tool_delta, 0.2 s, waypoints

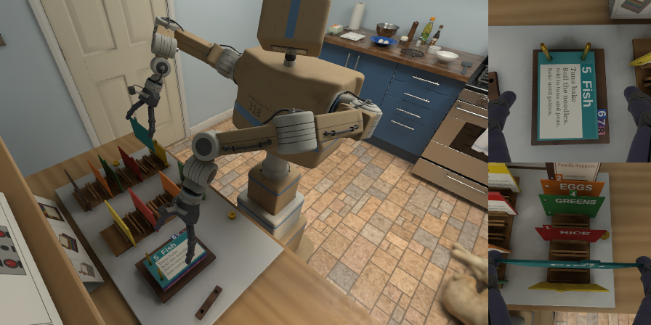R -379 567 822, -40 82 -41, -72 1 70, 126, tips 0 -84 140, 0 84 141. L -176 656 392, -36 87 -33, -73 -3 69, 126, tips 0 72 146, 0 -72 146. Base. Camera 786, 2 67 74, 100 -4 0

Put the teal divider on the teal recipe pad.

R553444467492492535500t500506503i500490505 L516539420467518473500t500500500i500500500 B500500500
